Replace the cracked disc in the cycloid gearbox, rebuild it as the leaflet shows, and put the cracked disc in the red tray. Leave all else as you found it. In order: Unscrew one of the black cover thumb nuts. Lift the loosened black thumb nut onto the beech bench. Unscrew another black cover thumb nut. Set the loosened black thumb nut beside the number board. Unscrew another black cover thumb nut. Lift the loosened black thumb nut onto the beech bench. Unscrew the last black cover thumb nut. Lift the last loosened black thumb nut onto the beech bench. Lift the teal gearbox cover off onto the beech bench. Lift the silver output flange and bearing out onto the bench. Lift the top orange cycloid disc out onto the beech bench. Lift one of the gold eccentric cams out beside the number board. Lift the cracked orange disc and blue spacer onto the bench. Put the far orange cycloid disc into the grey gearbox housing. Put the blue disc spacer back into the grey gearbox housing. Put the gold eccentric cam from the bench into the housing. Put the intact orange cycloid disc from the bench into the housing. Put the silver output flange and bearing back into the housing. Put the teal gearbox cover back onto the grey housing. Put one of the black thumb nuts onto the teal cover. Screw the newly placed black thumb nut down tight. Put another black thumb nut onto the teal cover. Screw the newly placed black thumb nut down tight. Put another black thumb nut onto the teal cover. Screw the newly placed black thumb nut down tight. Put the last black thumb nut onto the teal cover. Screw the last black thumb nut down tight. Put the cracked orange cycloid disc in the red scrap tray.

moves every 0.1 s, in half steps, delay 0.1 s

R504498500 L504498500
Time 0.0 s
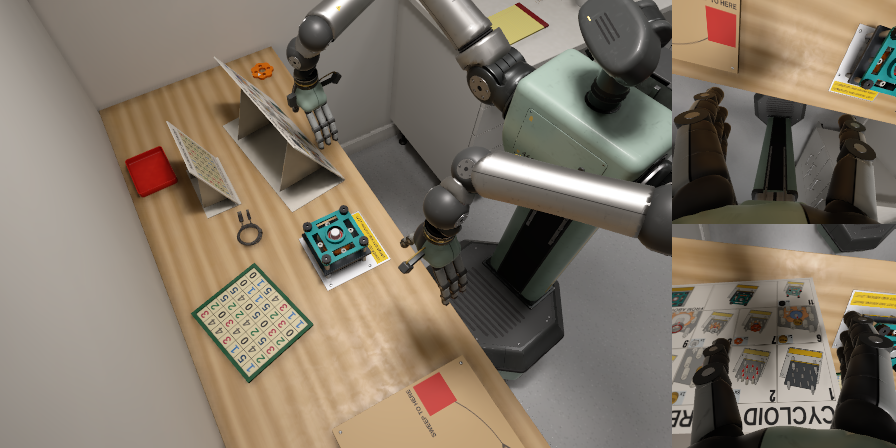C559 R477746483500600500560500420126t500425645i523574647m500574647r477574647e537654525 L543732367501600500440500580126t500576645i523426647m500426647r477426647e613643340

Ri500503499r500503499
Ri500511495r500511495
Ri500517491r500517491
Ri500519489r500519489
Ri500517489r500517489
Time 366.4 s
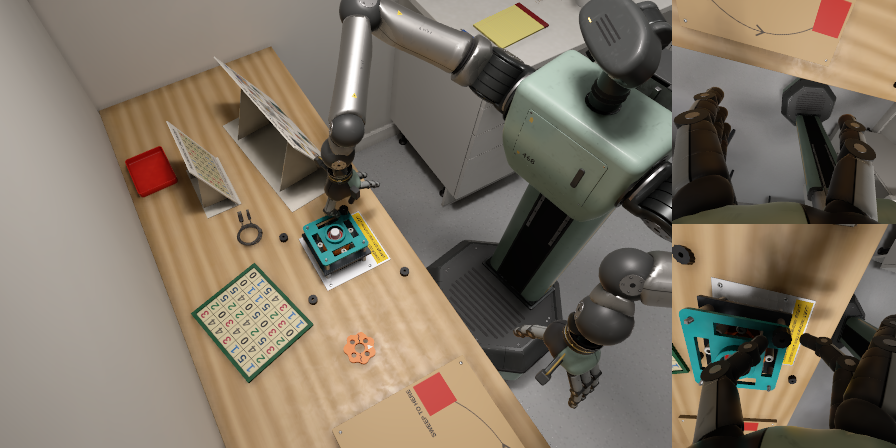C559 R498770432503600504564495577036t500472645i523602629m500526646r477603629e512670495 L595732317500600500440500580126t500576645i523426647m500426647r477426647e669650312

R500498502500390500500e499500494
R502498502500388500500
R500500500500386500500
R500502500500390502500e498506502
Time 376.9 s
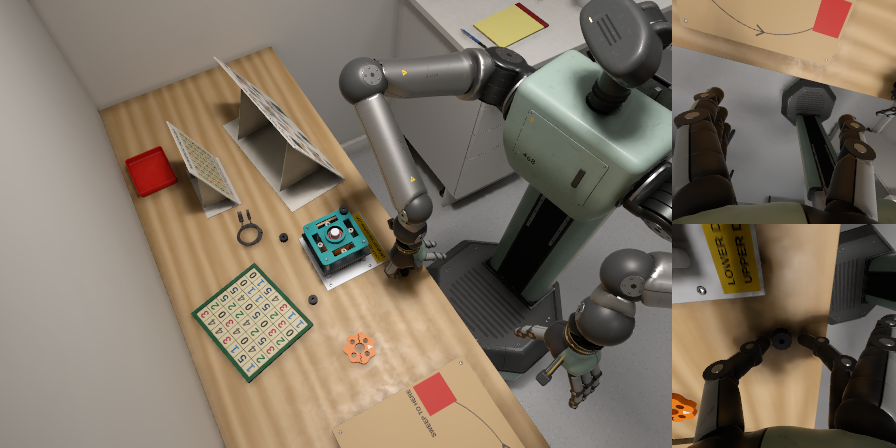C559 R537796397504600503589495546030t500476645i523601631m500524647r477604628e511678449 L595732316500600500440500580126t500576645i523426647m500426647r477426647e669650312

Rt500504500m500495500
Rt500504500m500494499
Rt500504500m500494499
Rm500494499
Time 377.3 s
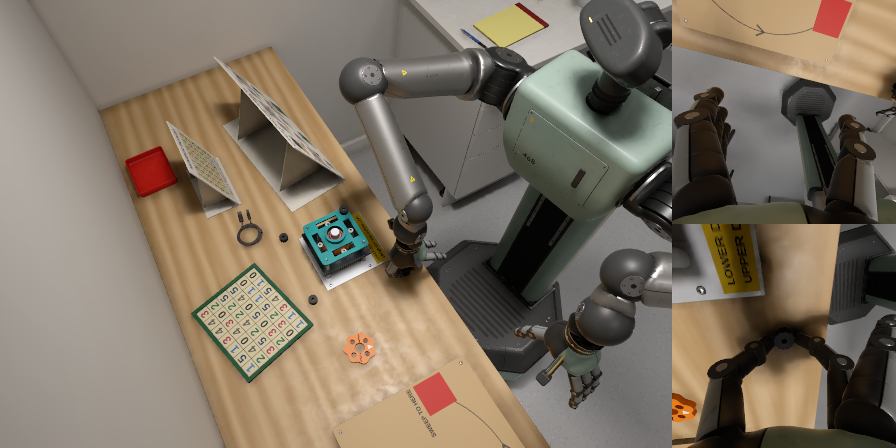C559 R537796397504600503589495546022t500480645i523601631m500519648r477604628e511678449 L595732317500600500440500580126t500576645i523426647m500426647r477426647e669650312

hold
hold
hold
R500488502
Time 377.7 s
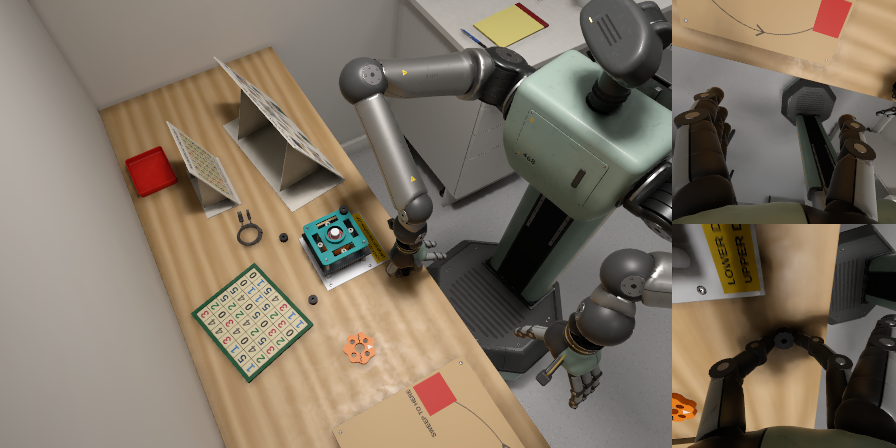C559 R537796397504600503589495546021t500480646i523601631m500519648r477604628e511678449 L595732316500600500440500580126t500576645i523426647m500426647r477426647e669650312

R500474502500494500500
R500452502498466500500
R500436504496434500500e517442516
R498424504496414502500e525430516
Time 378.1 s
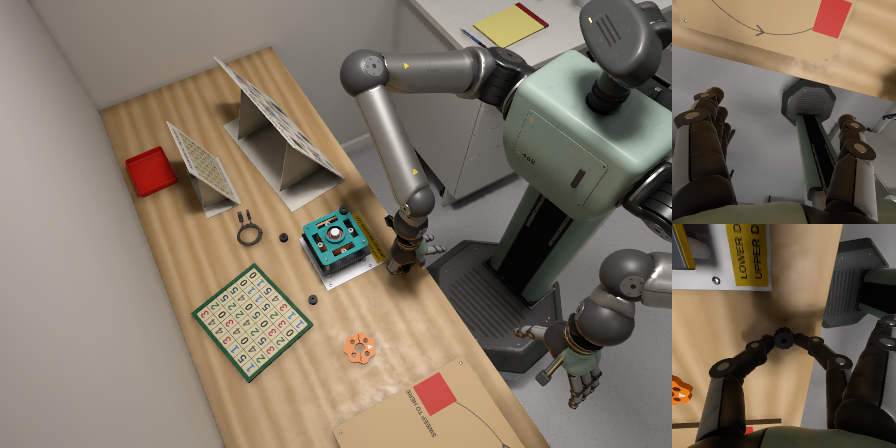C559 R537789397503600503580495560021t500480646i523601631m500519648r477604628e512674450 L595732316500600500440500580126t500576645i523426647m500426647r477426647e669650312

R495422506496408502500e526434521
R489424507498406502500e526438525
R483428508500408502500e521448528
R477426510500406502500e513466537
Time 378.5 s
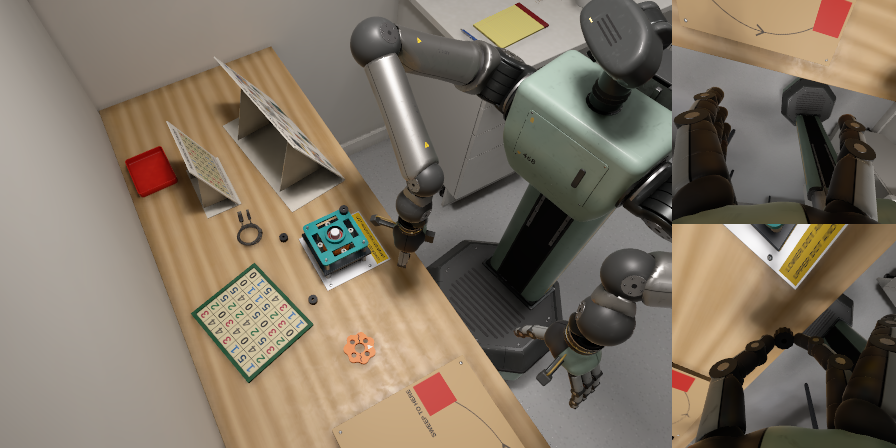C559 R535773398500600502523498597021t500480646i523601631m500519648r477604628e517660455 L595732317500600500440500580126t500576645i523426647m500426647r477426647e669650312

R473432514500408500500
R464436517500406500500
R456444520500406502500e506480541
R446456523502406502500e494500542
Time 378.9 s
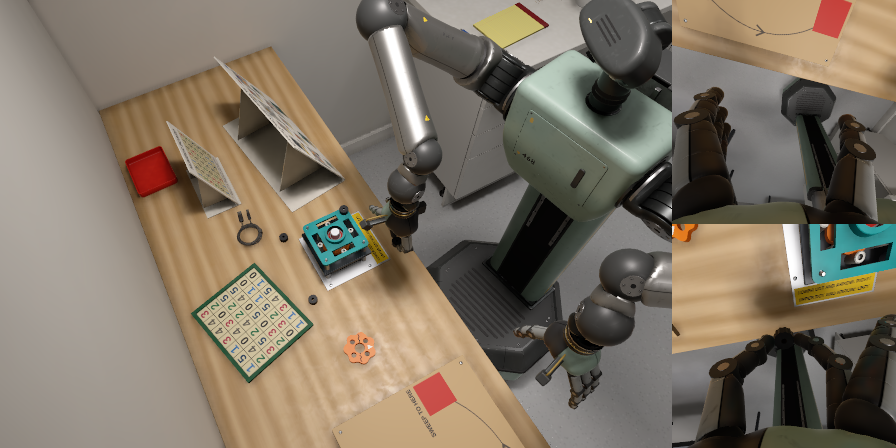C559 R528759401498600502457497590021t500480646i523601631m500519648r477604628e520652464 L595732317500600500440500580126t500576645i523426647m500426647r477426647e669650312

R435472526502406502500e488514539
R435498526502408502500e485520531
R439516524502412504500e480528522
R460528518504430504500e481526506
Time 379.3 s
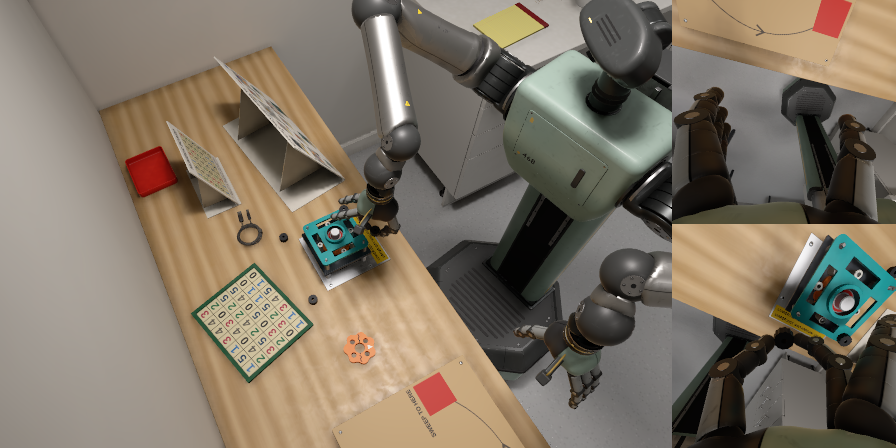C559 R515755406496600501409496542021t500480646i523601631m500519648r477604628e518653474 L595732317500600500440500580126t500576645i523426647m500426647r477426647e669650312

R479532510504452502500e488518497
R494520503502474502500
R500504502
hold
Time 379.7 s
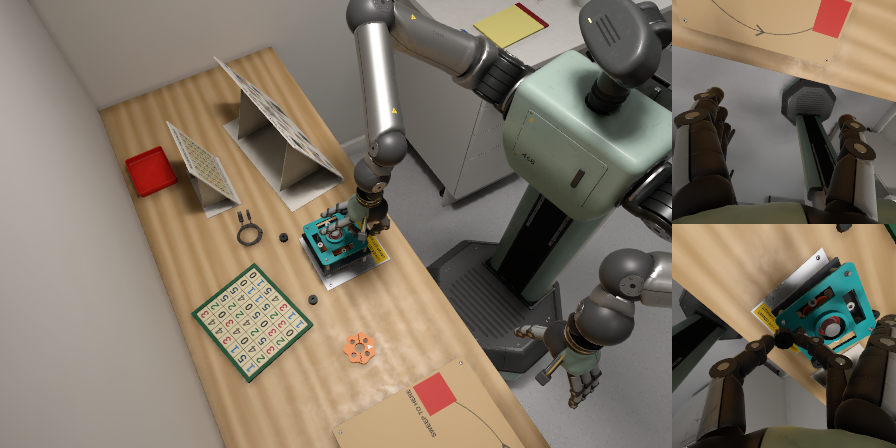C559 R510760408494600502401494512021t500480646i523601631m500519648r477604628e516657475 L595732317500600500440500580126t500576645i523426647m500426647r477426647e669650312

hold
R500514502
R498528502
R498536502
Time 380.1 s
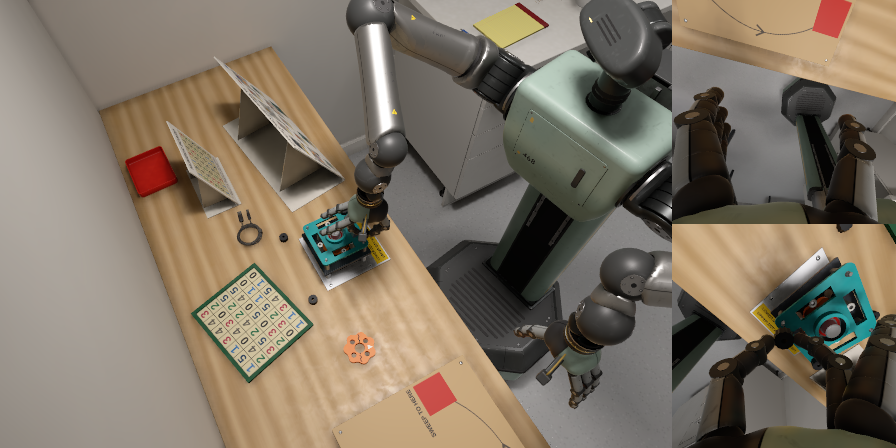C559 R510762408494600502401494512021t500480646i523601631m500519648r477604628e515658474 L595732317500600500440500580126t500576645i523426647m500426647r477426647e669650312

R500536502498500500500e484530495
R502528504e484530499
R502520504e486528499
R502510502e492518497
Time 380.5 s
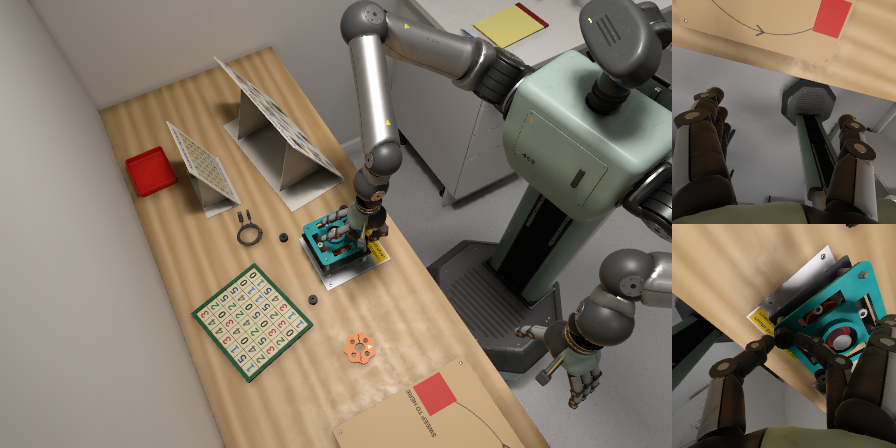C559 R510769408494600501401494512021t500480646i523601631m500519648r477604628e513663474 L595732317500600500440500580126t500576645i523426647m500426647r477426647e669650312

hold
hold
hold
R500500502
R500504502500508500500
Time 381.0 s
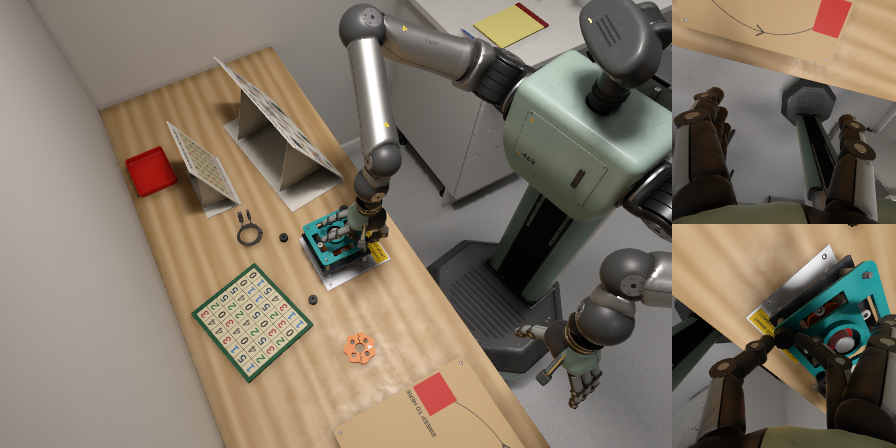C559 R510770408494600501401494512021t500480646i523601631m500518648r477604628e512665474 L595732317500600500440500580126t500576645i523426647m500426647r477426647e669650312

R500504502500548500500
R500502502500590500500
R500502502500610500500
R500502502500616500500e493516489
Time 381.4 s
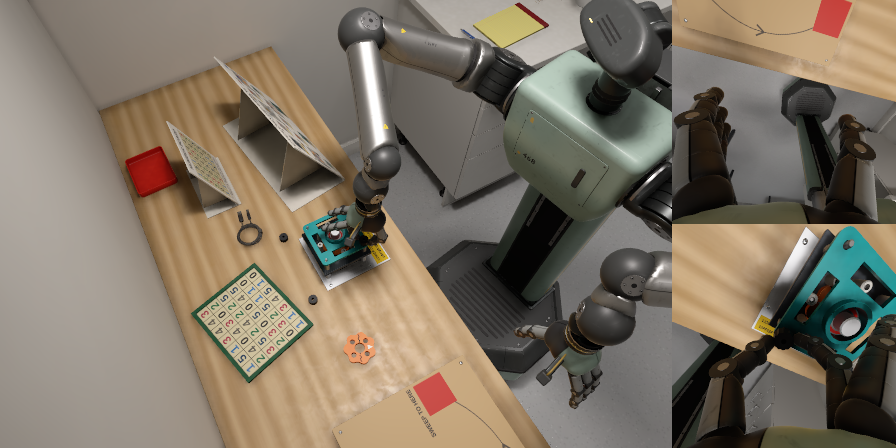C559 R510770408495600503416494554021t500480646i523601631m500518648r477604628e511667473 L595732317500600500440500580126t500576645i523426647m500426647r477426647e669650312

R500502502500614500500
R500502502500616500500
R498502502500616500500
R498502502500616500500e494518499
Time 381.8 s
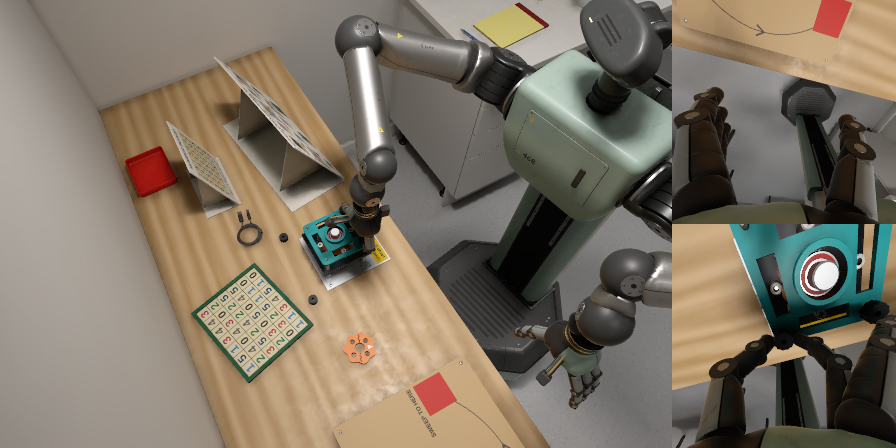C559 R510771408499600505485494599021t500480646i523601631m500518648r477604628e509671472 L595732317500600500440500580126t500576645i523426647m500426647r477426647e669650312

R500502502500616500500e500500500
R500502502500614500500e500498502
R500500502500616500500
R500502504500616500500
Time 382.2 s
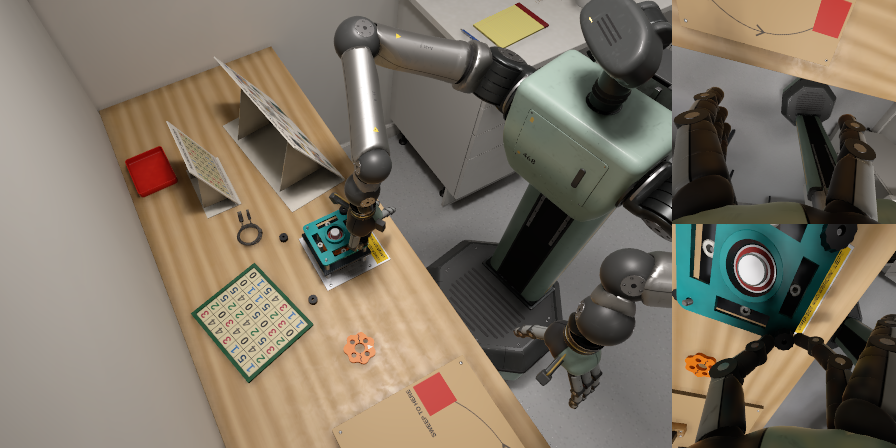C559 R510771407503600504564495576021t500480646i523601631m500518648r477604628e509672473 L595732317500600500440500580126t500576645i523426647m500426647r477426647e669649312

R498502504500616500500e495518514
R498500504500616500500e501498510
R500500504500614500500
R500500502500614500500e497510516
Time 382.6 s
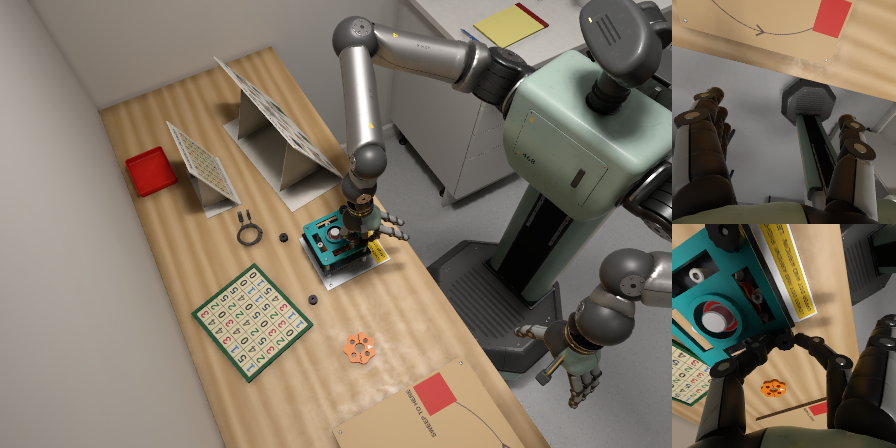C559 R510771407504600501600496501021t500481646i523601631m500519648r477604628e508674476 L595732317500600500440500580126t500576645i523426647m500426647r477426647e669650312

R500502504500616500500
R500500504500616500500
R500500502500616500500e497508510
R502502502500614500500e504488502
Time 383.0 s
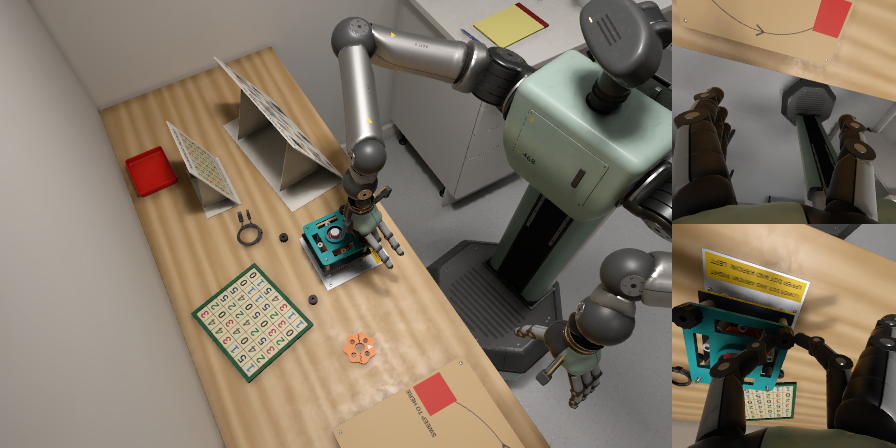C559 R509771408503600497566496425021t500481646i523601631m500519648r477604628e507678480 L595732317500600500440500580126t500576645i523426647m500426647r477426647e669650312

R502500502500614500500
R502500502500614500500
R502502502500614500500e503490492
R500500502500616502500
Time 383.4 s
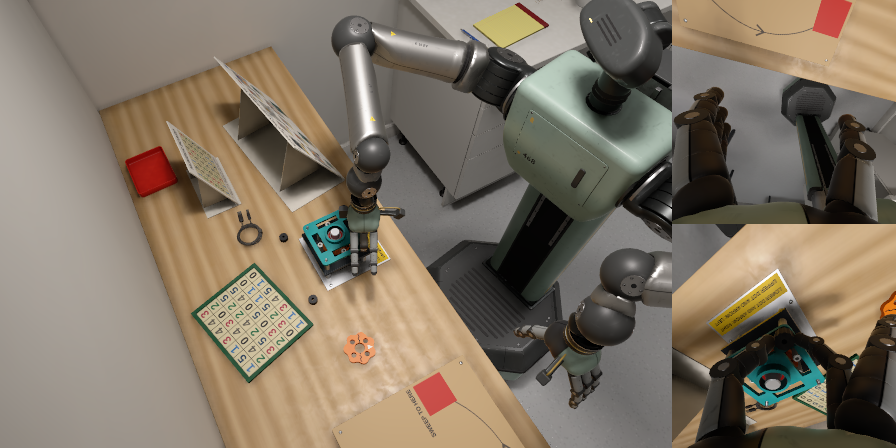C559 R510771408499600496487496401021t500481646i523601631m500519648r477604628e507678481 L595732317500600500440500580126t500576645i523426647m500426647r477426647e669650312

R502500502500614502500e499498490
R504500500498606500500m500496499
R502500500500566500500
R500500500500526500500
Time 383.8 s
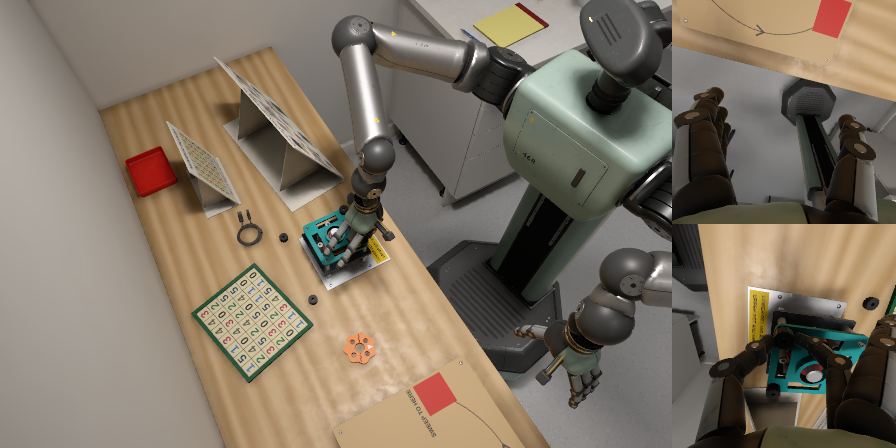C559 R510771408495600497420495440020t500480646i523601631m500518648r477604628e507676480 L595732317500600500440500580126t500576645i523426647m500426647r477426647e669649312

hold
hold
Rt500502499i500502498m500497499
R500500500500490500500t500501500i500501499m500499500
R500498498500450500500t500499500i500501500m500501500
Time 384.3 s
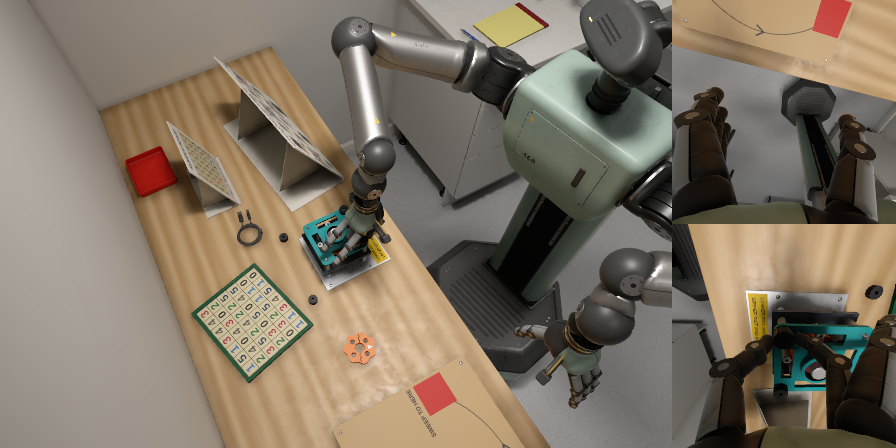C559 R510771408495600498418495444021t500480646i523601631m500518648r477604628e507677479 L595732317500600500440500580126t500576645i523426647m500426647r477426647e669649312

R500496496500406500500e504488502
R500494496498384500500t500499500i500501499m500501500
R502492500498380500500t500499500i500500501m500502500e506484503
R502494502500382500500t500498500i500501500m500504500e504484498
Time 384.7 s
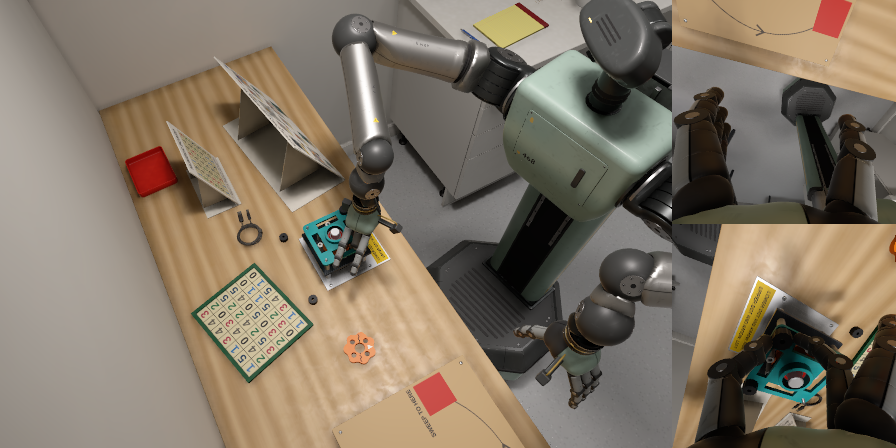C559 R510771407498600496462495407024t500477646i523601631m500519648r477604628e508675480 L595732317500600500440500580126t500576645i523426647m500426647r477426647e669650312

R502496500500382500500t500495499m500507499
R502498500500380500500t500492499i500501499m500507499r500499501e505486490
R504498502500382500500t500496499m500505499
R504498502500380500500m500502499
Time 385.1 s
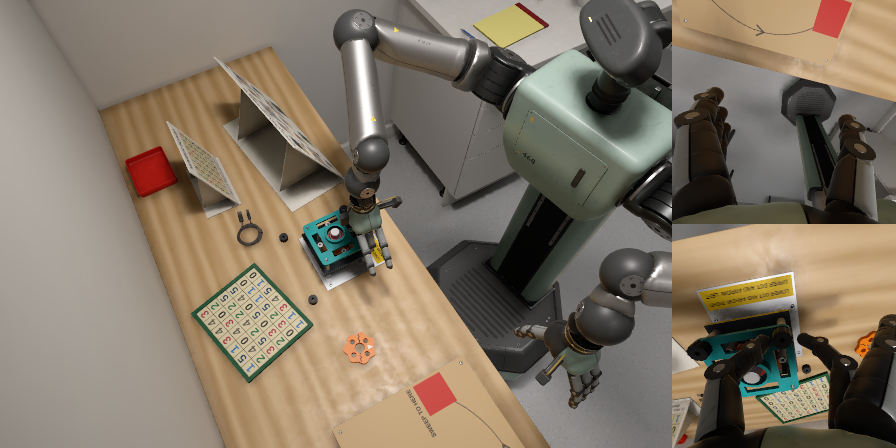C559 R510770407502600496547495412033t500474646i523601631m500525647r477604628e509672479 L595732317500600500440500580126t500576645i523426647m500426647r477426647e669650312

R504498504500380500500i500501499e508480481
R502498504500382500500t500501500
R502498502498380500500e502494482
R502500502498382500500
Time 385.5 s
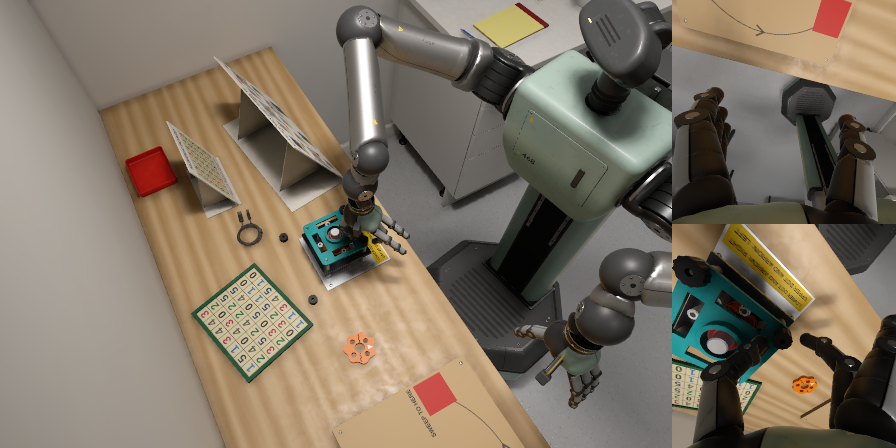C559 R510770408505600500598495482037t500472645i523602630m500526647r477603629e510668476 L595732317500600500440500580126t500576645i523426647m500426647r477426647e669650312

R502500504500380500500
R500498504500382502500e506490476
R500498504500380500500e501500486
R502500504500380500500
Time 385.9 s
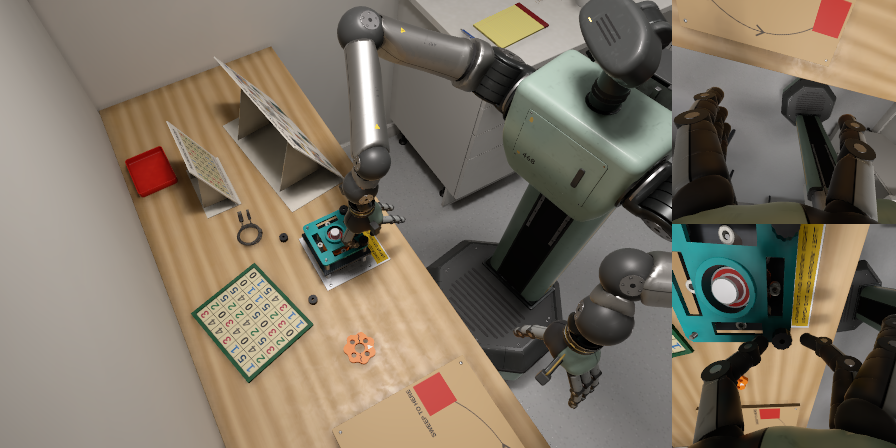C559 R510770408504600504576495564037t500472645i523602629m500526647r477603629e511666473 L595732317500600500440500580126t500576645i523426647m500426647r477426647e669650312

R502498502500380500500
R500498500500382500500e501496490
R500498502500382500500
R500500502498382500500
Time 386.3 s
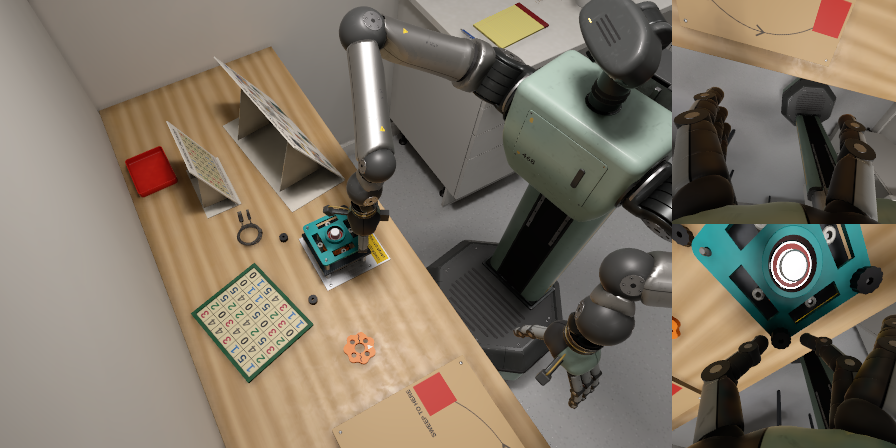C559 R510770408500600506497494600036t500472645i523602629m500526647r477603629e512665471 L595732317500600500440500580126t500576645i523426647m500426647r477426647e669650312

R498498500498380500500e498504504
R500500500500380500500
R500502502500380500500
R500504500500380500500
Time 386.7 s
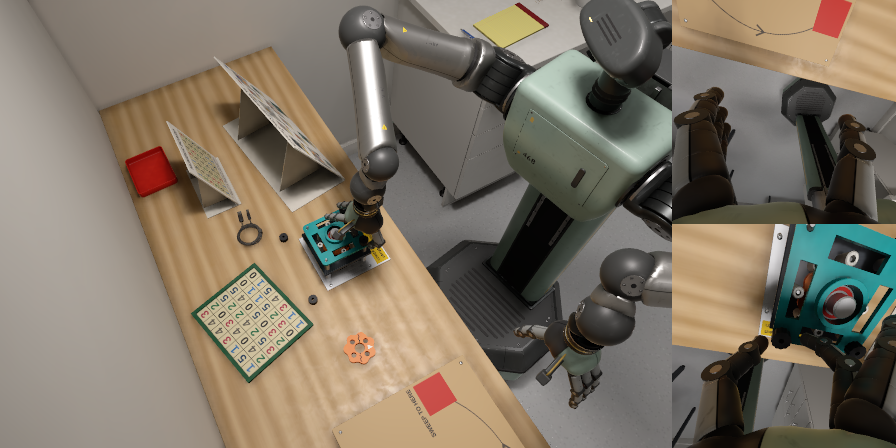C559 R509770408496600504421494562036t500472645i523602629m500526647r477603629e512665472 L595732317500600500440500580126t500576645i523426647m500426647r477426647e669649312

R502504500500388500500
R502502500500430500500
hold
hold
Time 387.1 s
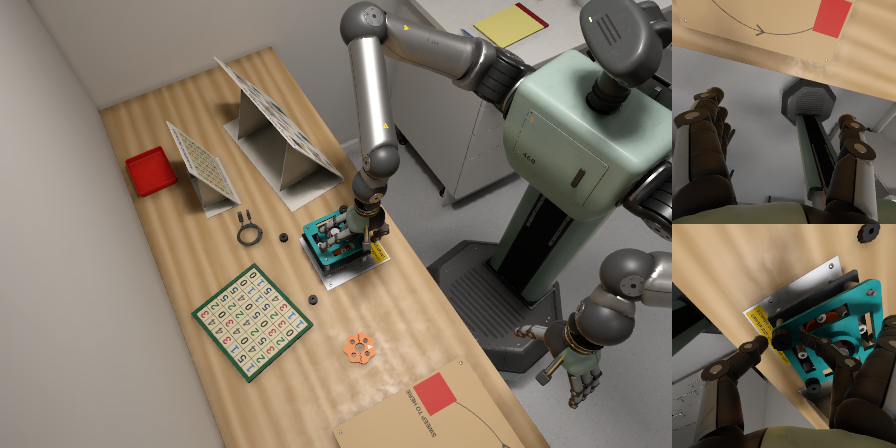C559 R509771408494600501400495492036t500472645i523602629m500526647r477603629e512663473 L595732317500600500440500580126t500576645i523426647m500426647r477426647e669649312

hold
R502496502
hold
hold
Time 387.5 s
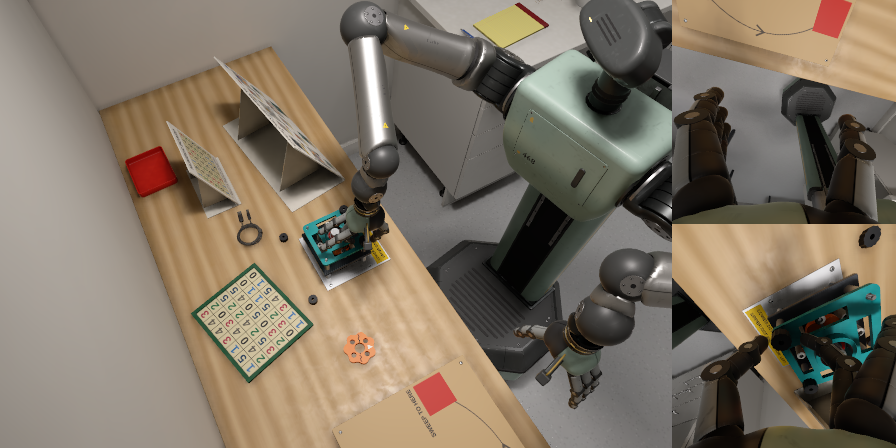C559 R509771408495600501401495491036t500472645i523602629m500526647r477603629e512663473 L595732317500600500440500580126t500576645i523426647m500426647r477426647e669649312

R502498502
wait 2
Rt500506500i500501499m500488501r500501499
hold
Rm500488500
hold
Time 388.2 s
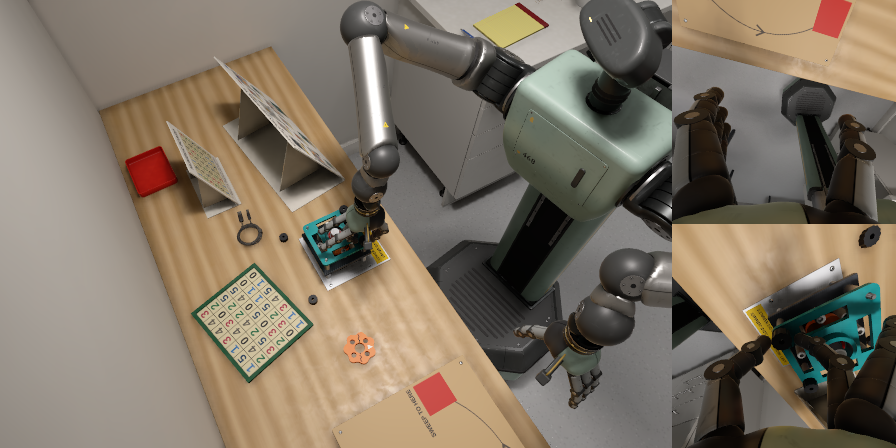C559 R509771408495600501401495491024t500476645i523603629m500518648r477604628e512663473 L595732317500600500440500580126t500576645i523426647m500426647r477426647e669649312

Rt500505499m500494498
Rt500507498m500492497
Rt500508498m500489496
Rt500510497m500487495
Rt500511497m500485494
Rt500511496m500483493
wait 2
R500498502498548500500
R500498502498598502500e497510492
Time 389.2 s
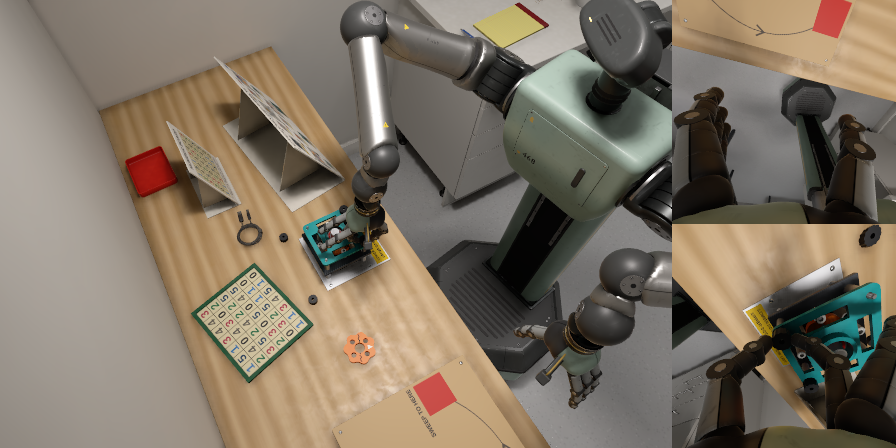C559 R509771408495600501400495495020t500478645i523603628m500515647r477604628e512663473 L595732317500600500440500580126t500576645i523426647m500426647r477426647e669649312

R502498504500618500500
R502498504500618500500
R502498502500620500500
R502498502500618500500e493516491
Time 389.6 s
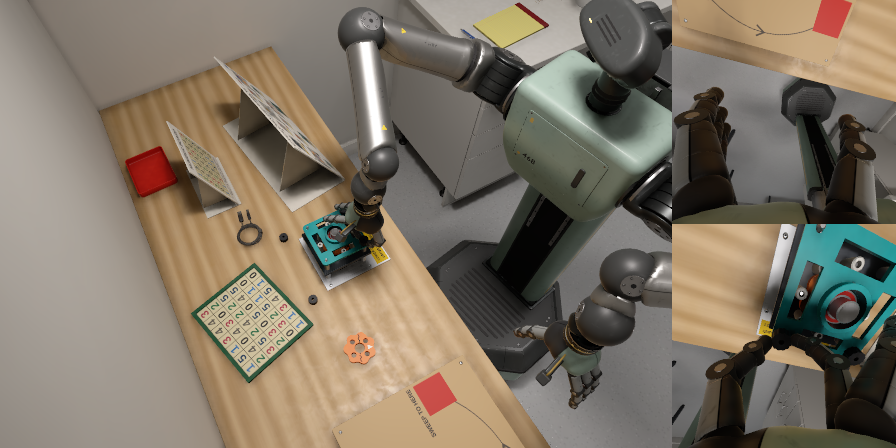C559 R509771408496600504431494572019t500478645i523603628m500515647r477604628e511666473 L595732316500600500440500580126t500576645i523426647m500426647r477426647e669650312

R502498502500620500500
R502498502500620500500
R502498502500618500500
R502498502500620500500e493518505
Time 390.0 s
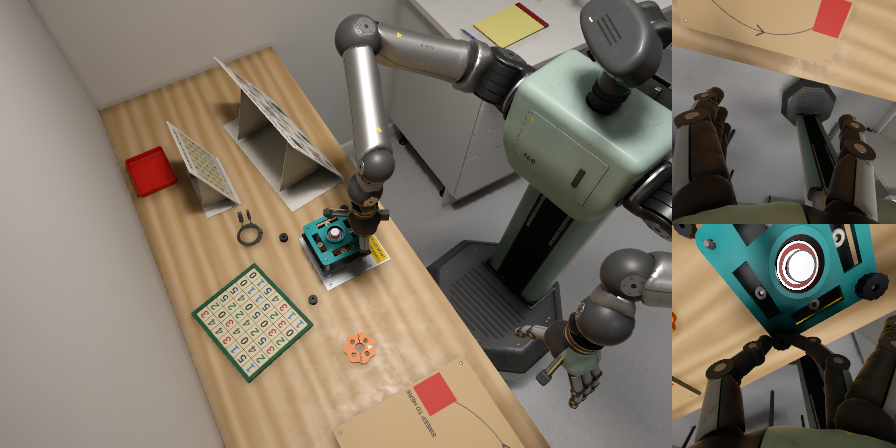C559 R510771408500600505514495599019t500478645i523603628m500515647r477604628e509670473 L595732317500600500440500580126t500576645i523426647m500426647r477426647e669649312

R502498502500618500500
R502498502500618500500e499506506
R500498502500620500500e501498508
R500496502500620500500
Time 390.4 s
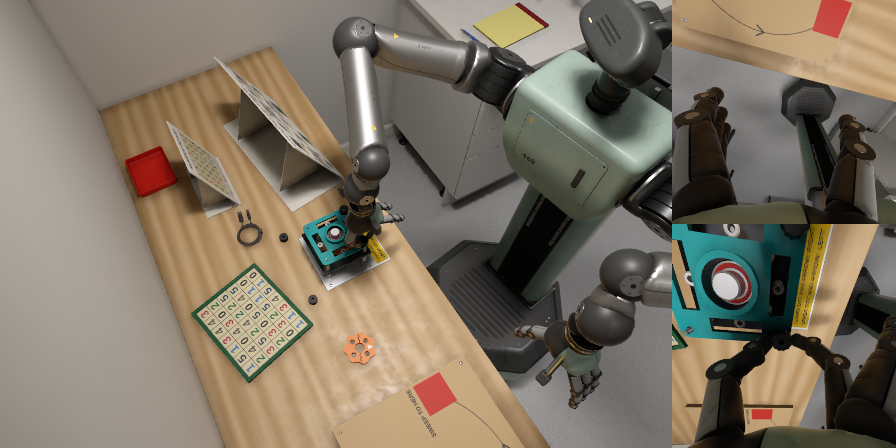C559 R510771408504600503585495552019t500478645i523603628m500515647r477604628e508674475 L595732317500600500440500580126t500576645i523426647m500426647r477426647e669650312

R500498502500618500500t500501500m500496499
R500498502500618500500t500502500m500495499e495516514
R500498502500620500500t500503500m500492498
R500498500500616500500m500489496e501496508
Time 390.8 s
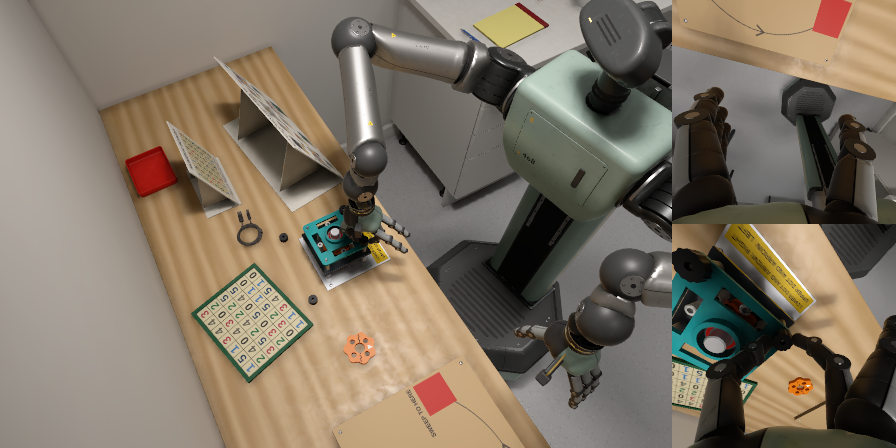C559 R510771408504600499594496467021t500478645i523603628m500517648r477604628e507676478 L595732317500600500440500580126t500576645i523426647m500426647r477426647e669650312

R500500500500620500500t500505499m500486494
R498498500500618500500m500484493e499504506
R498498502498620500500
R498498502500618500500t500501499m500496499e502492498
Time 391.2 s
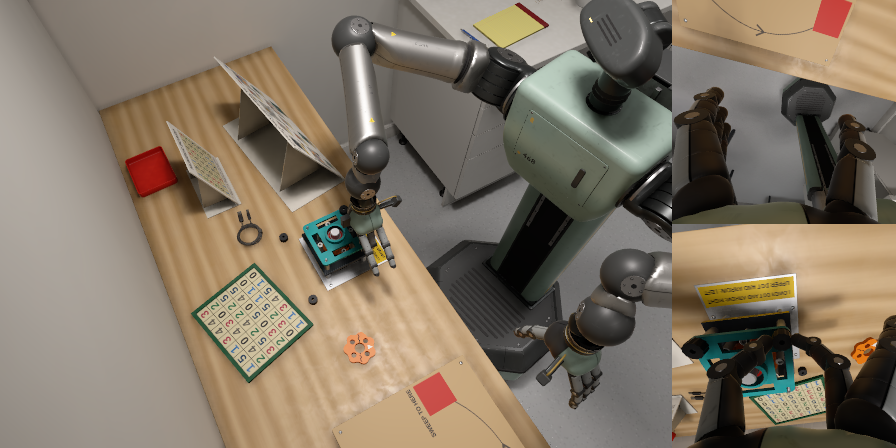C559 R510771407502600496534496406020t500478646i523603628m500515647r477604628e507677480 L595732316500600500440500580126t500576645i523426647m500426647r477426647e669650312

R498498502500620500500t500502498m500494498e503486492
R498498502500616502500t500503498m500492498
R500500504500620500500t500505497m500490496e499504492
R500500504500612500500t500507497m500488495e503486486
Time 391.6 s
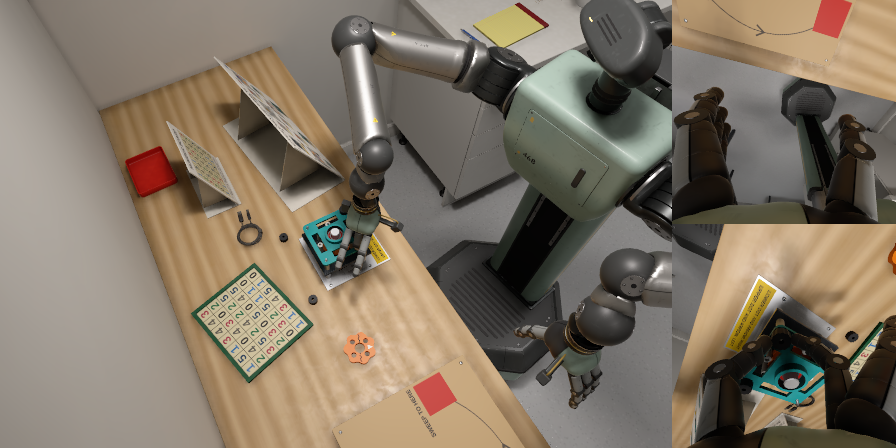C559 R510771407497600496449495414020t500477645i523603628m500515647r477604628e507676480 L595732317500600500440500580126t500576645i523426647m500426647r477426647e669649312

R500498504500570500500t500508498m500487495
R502498504500526500500
hold
hold
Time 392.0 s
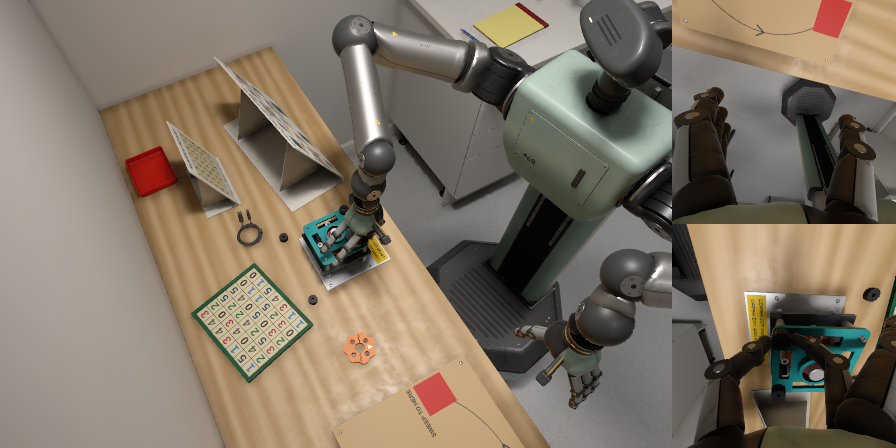C559 R509771407495600498418495443019t500477645i523603628m500514647r477604628e508675478 L595732316500600500440500580126t500576645i523426647m500426647r477426647e669649312

R502498502t500501500m500499500
R502498502500492500500
R502496502500450500500t500499500m500500499e504490500
R502494502500406500500m500500499
R504494500500384500500t500499500
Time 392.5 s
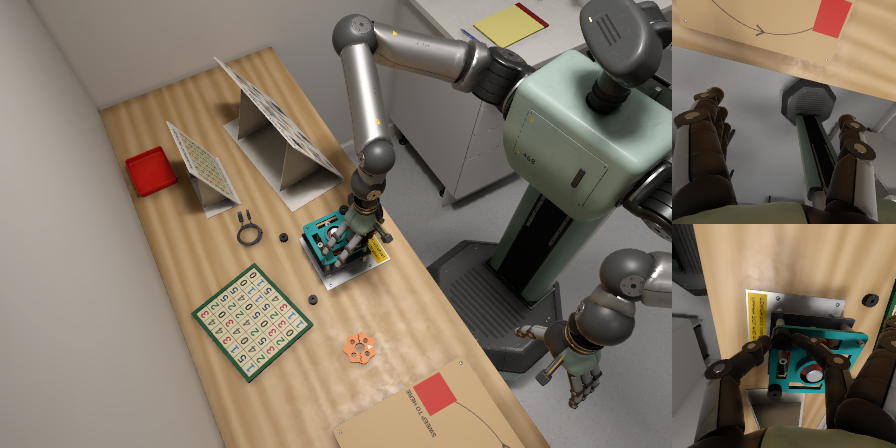C559 R509771407496600497427495432022t500477645i523603628m500516648r477604628e508674479 L595732317500600500440500580126t500576645i523426647m500426647r477426647e669650312

R504494500500382500500t500499500m500500499e504488502
R504494500500380500500t500497500m500502500
R504496500500380500500t500493500m500508500e505486494
R504498502500384500500m500510500r500499501e507482491
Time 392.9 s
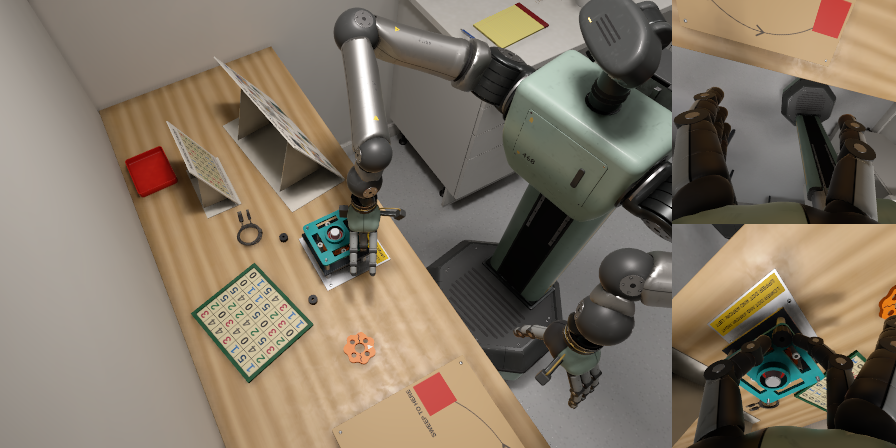C559 R510770407500600496506496400024t500475645i523603628m500517647r477604628e509672480 L595732317500600500440500580126t500576645i523426647m500426647r477426647e669650312

R502498502500380500500t500496500m500507500
R504498502500382500500t500499500i500499501
R504498502500382500500t500502500e499500488
R502498502500384500500
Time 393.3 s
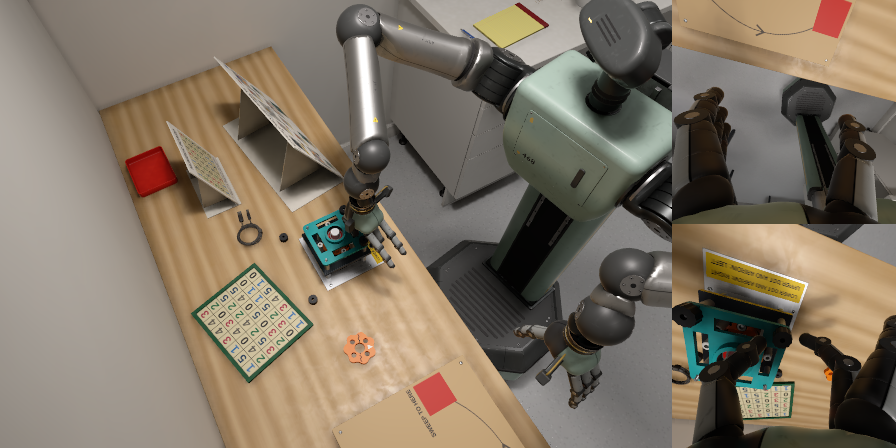C559 R510770407504600498581496442038t500470645i523603628m500526647r477603628e510668478 L595732317500600500440500580126t500576645i523426647m500426647r477426647e669650312

R502500504500380500500
R502498504500380500500e501494484
R502500504500382500500
R500500502500382500500
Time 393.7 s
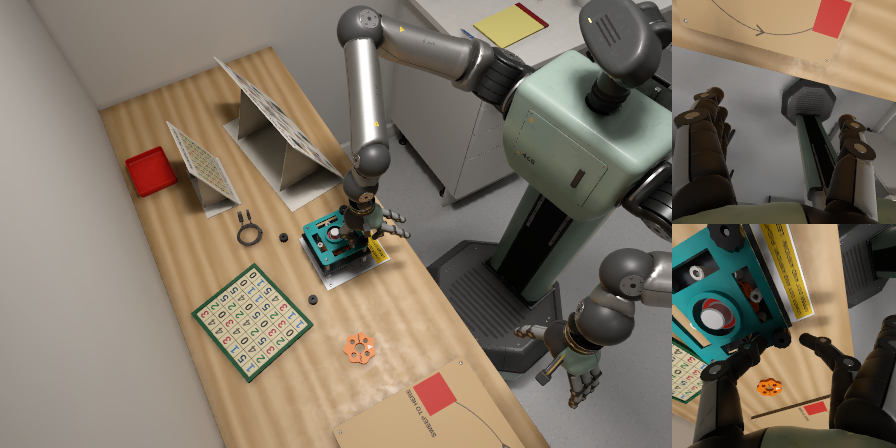C559 R510770408504600502596495526036t500472645i523602629m500526647r477603629e511667475 L595732317500600500440500580126t500576645i523426647m500426647r477426647e669650312

R500498502500380500500e503494484
R502498502500382500500
R500500504500380500500
R500498502500382500500e501496492
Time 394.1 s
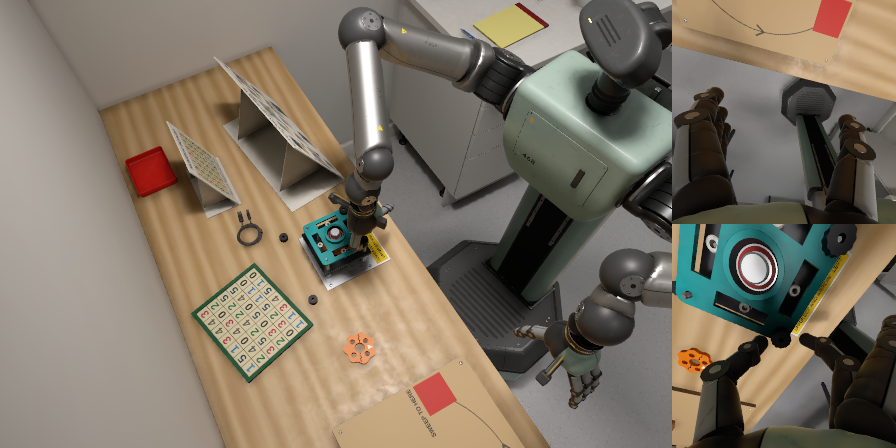C559 R510770408502600506541494591036t500472645i523602629m500526647r477603629e511666472 L595732317500600500440500580126t500576645i523426647m500426647r477426647e669650312

R500498502500380500500e496506500
R500498502498380500500
R498500502498380500500e500502504
R500500500500382500500e498504502
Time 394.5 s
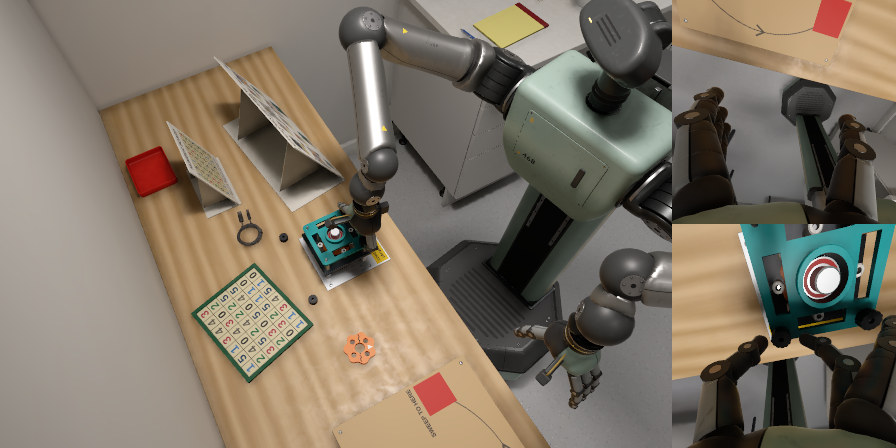C559 R510770408497600505455494589036t500472645i523602629m500526647r477603629e512665472 L595732317500600500440500580126t500576645i523426647m500426647r477426647e669650312

R500502500500384500500
R502502500500380500500
R502504500500388500500
R502502500500432500500
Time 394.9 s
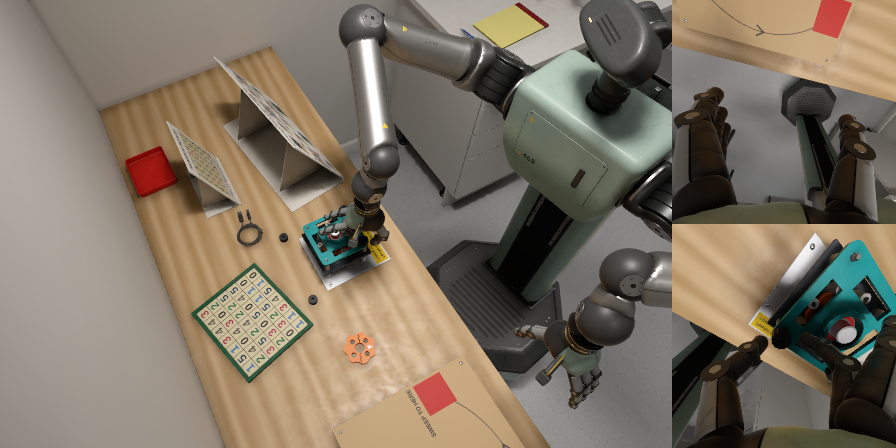C559 R509770408495600502402494520036t500472645i523602629m500526647r477603629e512665473 L595732317500600500440500580126t500576645i523426647m500426647r477426647e669650312

hold
hold
R500498502498500500500
hold
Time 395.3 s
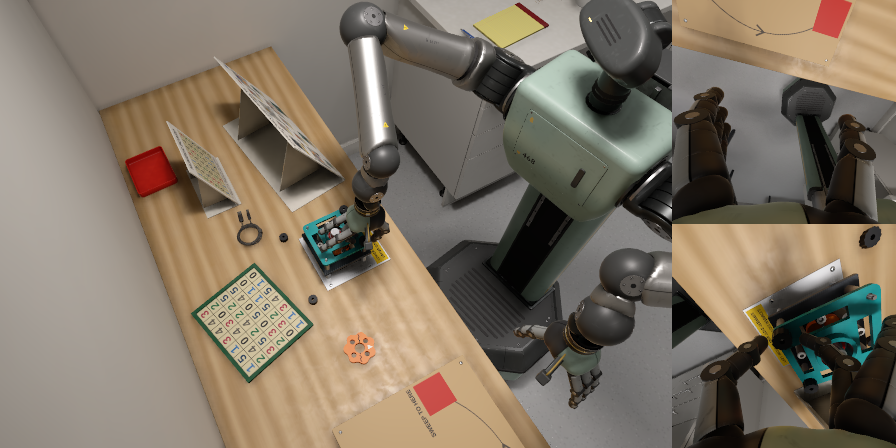C559 R509771408494600501401495490036t500472645i523602629m500526647r477603629e512664473 L595732317500600500440500580126t500576645i523426647m500426647r477426647e669650312

hold
Rt500507500i500501499m500491500
Rm500487500
hold
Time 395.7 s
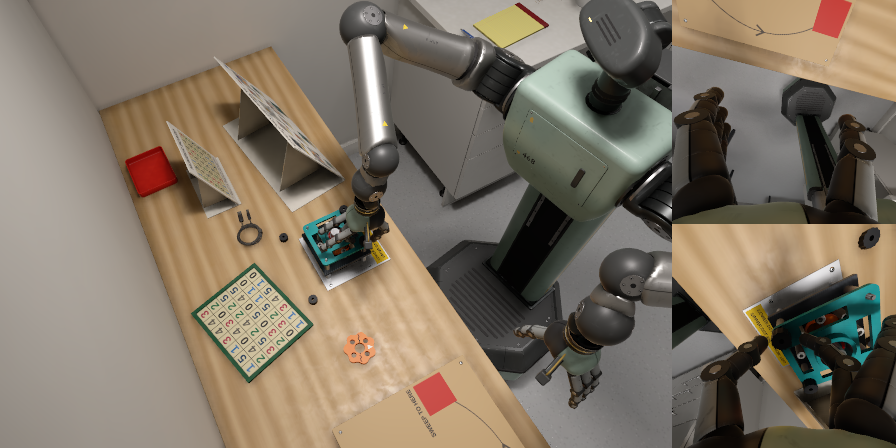C559 R509771408495600500401495490034t500473645i523602629m500525647r477603629e512664474 L595732317500600500440500580126t500576645i523426647m500426647r477426647e669650312

hold
R502500502t500504499m500495499
Rt500505499m500493498
Rt500507498m500491496
Rt500508498m500488496
Rt500509497m500487494
Rt500509497m500485494
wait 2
R502498502500550500500
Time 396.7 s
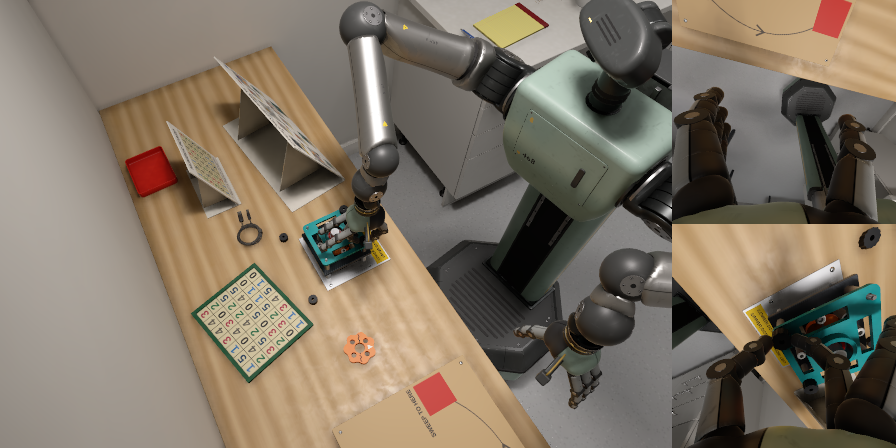C559 R509771408495600500401495490019t500478645i523603628m500515647r477603629e512664474 L595732317500600500440500580126t500576645i523426647m500426647r477426647e669650312

R502498502500600500500e495510486
R502498502500618500500
R502498502500620500500
R502500502500618500500
